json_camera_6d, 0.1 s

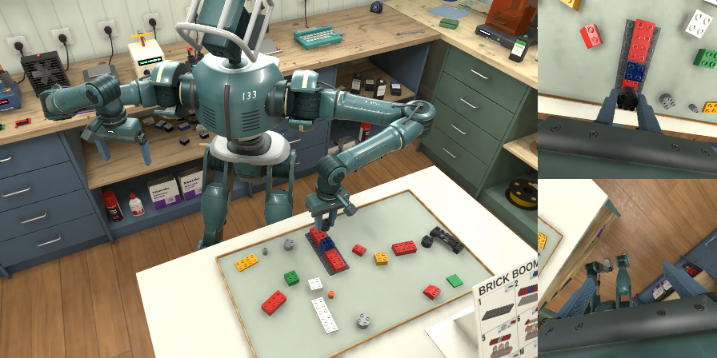R -386 -57 1054, 2 73 68, -98 -11 15, 110. L 162 130 1123, 2 73 68, -93 27 -26, 30. Base. Camera 958, -2 -73 -68
{"right": {"position": [-0.386, -0.057, 1.054], "rotation": [-0.184, 0.675, -0.715, -0.983, -0.113, 0.147], "gripper": 0.110}, "left": {"position": [0.162, 0.130, 1.123], "rotation": [0.372, 0.624, -0.687, -0.928, 0.267, -0.259], "gripper": 0.030}, "base": [0.000, 0.000, 0.000]}

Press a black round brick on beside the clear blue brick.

{"right": {"position": [-0.385, -0.057, 1.054], "rotation": [-0.184, 0.675, -0.715, -0.983, -0.113, 0.147], "gripper": 0.110}, "left": {"position": [0.152, 0.141, 1.148], "rotation": [0.381, 0.630, -0.677, -0.925, 0.270, -0.269], "gripper": 0.022}, "base": [0.000, 0.000, 0.000]}
